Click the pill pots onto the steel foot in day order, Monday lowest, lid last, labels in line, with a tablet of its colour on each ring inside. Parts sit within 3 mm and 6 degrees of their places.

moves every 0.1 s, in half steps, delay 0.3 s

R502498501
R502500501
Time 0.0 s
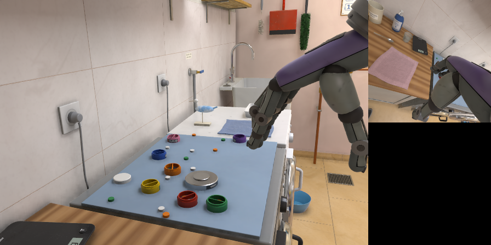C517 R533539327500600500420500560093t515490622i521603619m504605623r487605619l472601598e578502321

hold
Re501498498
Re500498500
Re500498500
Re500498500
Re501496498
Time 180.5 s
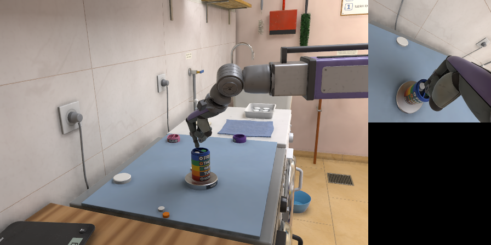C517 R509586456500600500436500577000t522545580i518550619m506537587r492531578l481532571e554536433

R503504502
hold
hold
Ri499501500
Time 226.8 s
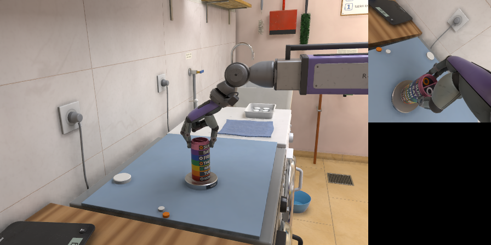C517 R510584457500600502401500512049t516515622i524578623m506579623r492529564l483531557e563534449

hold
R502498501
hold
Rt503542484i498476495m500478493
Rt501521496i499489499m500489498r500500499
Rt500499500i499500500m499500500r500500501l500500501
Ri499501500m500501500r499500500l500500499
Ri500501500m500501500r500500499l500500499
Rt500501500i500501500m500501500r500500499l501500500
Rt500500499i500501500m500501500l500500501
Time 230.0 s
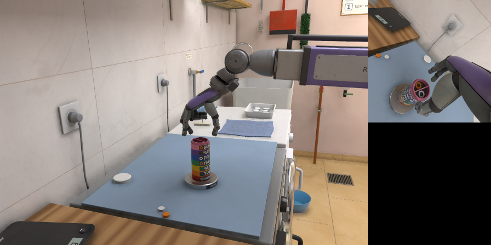C517 R510575457500600500401500512065t515498623i519597621m505559614r491531578l482532570e562526450

Rm500497494
Rt500501500
R501498498t500504500i500497501
R497498493t500508500i500494502
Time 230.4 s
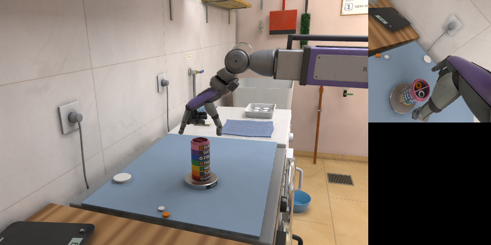C517 R510575457500600501401500512065t515490622i516603619m506537588r491531578l482532570e562526450

R490496485500498500500t500510500i500491503
R484494476t500510499i499490502
R477496469498496499500t500510495i499490496
R472500465498494499500t500511488i500490491
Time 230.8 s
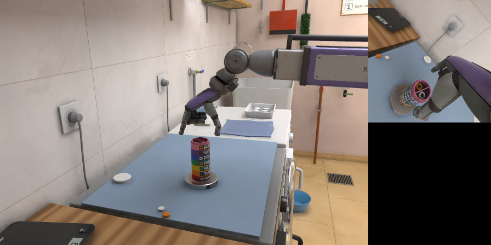C517 R509575456500600501401500512054t515498622i516597620m506536587r491531578l482532570e561526449

R473506463499494502500t500510487i501490486
R475516464499494502500t501510489i501490487
R476526469t501509493i501490492
R477532472500496500500t501510496i501490497
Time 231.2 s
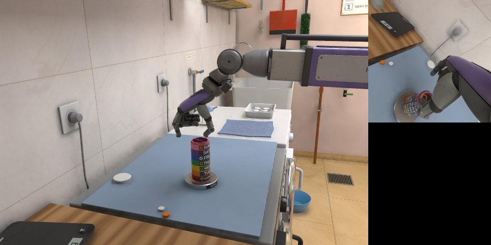C517 R503575448500600500400500508033t515512612i515583613m506536587r491531578l482532570e556526444

R481538474500496500500t501510498i501494500
R482538472499496502500t501504499i501495500
R482538472499496502500t501502499i501495499
R481540474500496500500
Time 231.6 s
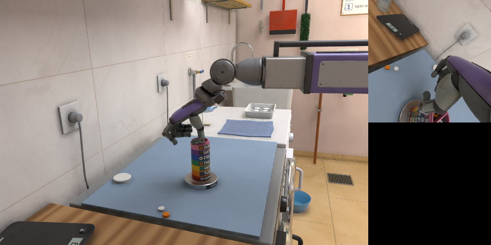C517 R498583442501600500400501505015t517524605i517572606m506536587r491532578l482532570e550532439

R481540474500496500500t500502500i500498500
R481538474499496502500t499500500i500498500
R481538474499496502500t500506498i501492497m500499497r500499497l501500498
R481538474500496500500t500501500i499500500m500501500r500500499l500500501
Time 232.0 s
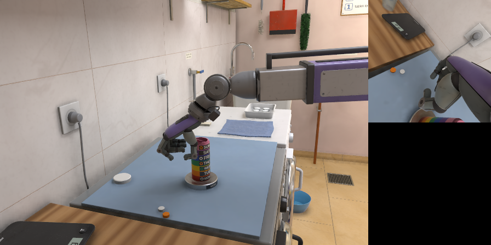C517 R493592436500600500400500502010t518526604i518567605m506536587r491532578l482532570e546540435

R482538472500496500500i499502501m500501501l500500501
R482540472m500501502r500500501
R481538474500496500500
R481538474500496500500i500501500
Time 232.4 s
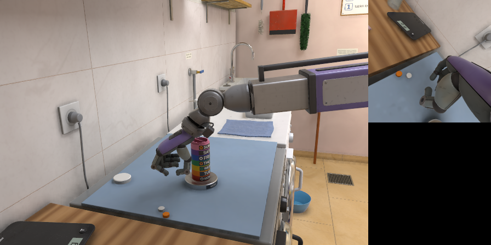C517 R489600430500600500400500499007t517529604i518566605m506536586r491531578l482532570e541547431

R482536475499496502500
R485532479
R489522484500498500500
R495514490500498500500
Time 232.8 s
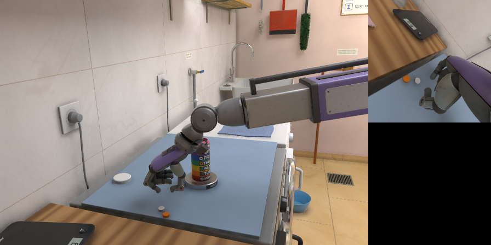C517 R484609424500600500400500496009t517528604i518567605m506537587r491531578l482532570e536555427

R499506495
hold
R502498501
hold
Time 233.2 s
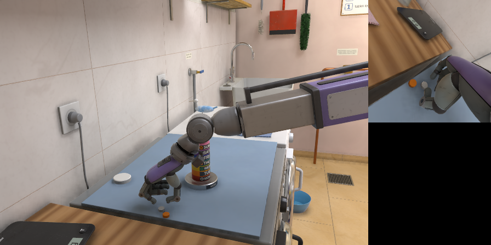C517 R482613421500600500400500495009t517528604i518567605m506537587r491531578l482532570e534558425

hold
R502502501
R502510501
R502518501
R502520501
R502516501
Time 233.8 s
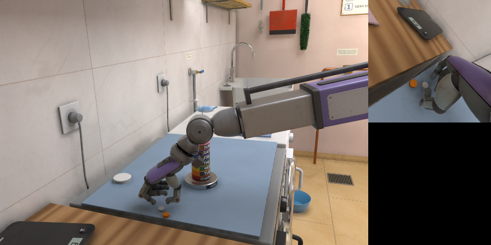C517 R482614421500600500400500495009t517528604i518567605m506537587r491531578l482532570e534559425

R502512501
hold
hold
hold
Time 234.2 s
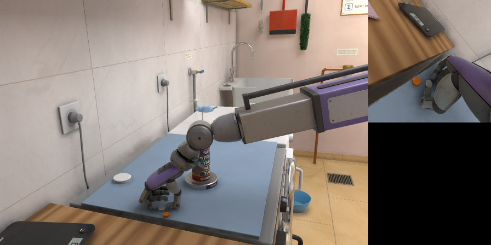C517 R482618421500600500400500495009t517528604i518567605m506537587r491531578l482532570e534562425

Rt500504500i500497501
Rt500505500i500496500
hold
R504504500t500503500i500496500
Ri500496500
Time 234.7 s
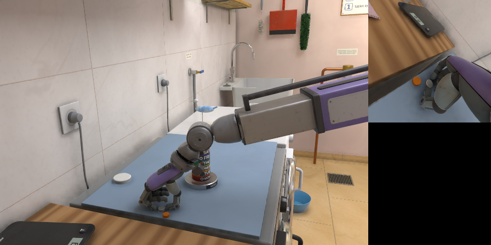C517 R482618421500600500400500495006t517531604i518566605m506537587r491531578l482532570e534562425

Rt500502500
Rt500502500i500496500
Rt500499499i500499500m500499499r500500499l501500499
R504500500m500499497r500499496l501500498
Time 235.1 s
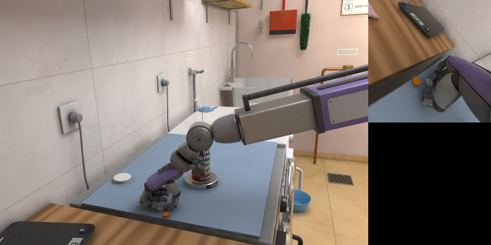C517 R482618421500600499400500495001t517534604i518564604m506537587r491531578l482532570e534562425

R504494500t500500499i500498500m500498496l501500497
R508480507500504500500m500499496r500499496l501500497
R512460514500508500500m500499497r500499496
R524444526500516500500t500502500i500498499l501500499
R533430539500524500500m500499498
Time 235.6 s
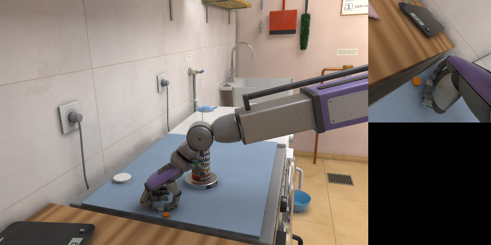C517 R482617422500600500400500496001t517533604i518563605m506535583r492531575l482532567e535561425

R541424548500530500500
R545420553500536500500l501500500
R549420558502538501500
R551420559502538501500
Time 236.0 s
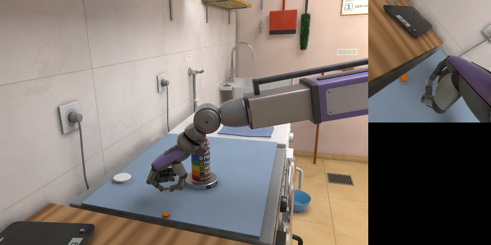C517 R488603429500600499401500513000t517533604i518563604m506534581r492530573l482532566e541549428

R551428559501538498500
R551436559501538498500
R548452560501538498500
R550466561500540500500
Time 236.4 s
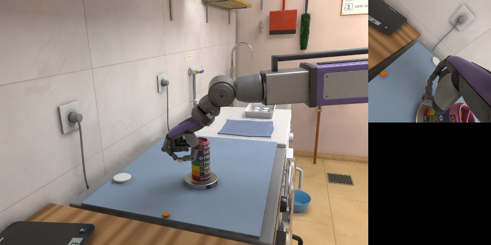C517 R499587442499600499408500540000t517534604i518563604m506534580r492530573l482531565e551536431

R547484554500536500500
R543496549501532498500
R533502539501524498500
R521502527503516499500
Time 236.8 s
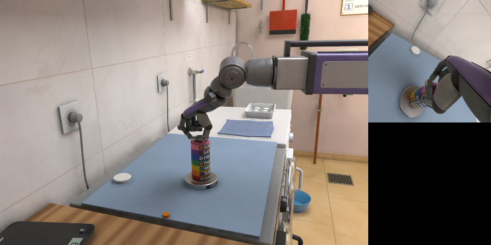C517 R509579454499600499423500564000t517534604i518563604m506534580r492530573l482531565e558530435

R512502514503510499500
hold
hold
hold
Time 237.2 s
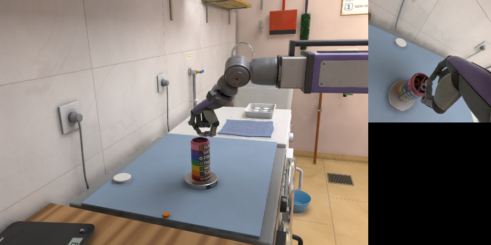C517 R514580460500600500432500574000t517534604i518563604m506534580r492530573l482531565e560530437

R502502501
R503506502498500499500
R502508504
R501508503
R502506501
